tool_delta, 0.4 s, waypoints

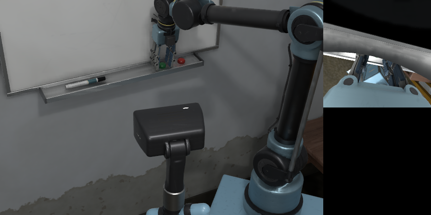R 18 1012 1715, -7 99 15, 90 0 44, 44. Camera 1970, 1 58 81, 100 -1 0

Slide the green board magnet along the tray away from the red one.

R499500502500501500481
